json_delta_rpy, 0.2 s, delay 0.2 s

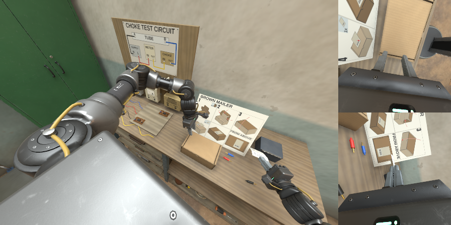R 587 -189 161, 79 51 -35, 38 5 93, 0. L 525 186 162, 3 -26 -97, -100 -10 0, 40. Base. Camera 114 50 750, 55 43 -72, 62 -79 0

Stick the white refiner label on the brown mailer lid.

{"right": {"position": {"x": -29.0, "y": 36.8, "z": 4.5}, "rotation": {"roll": -0.2, "pitch": 0.9, "yaw": -0.2}}}
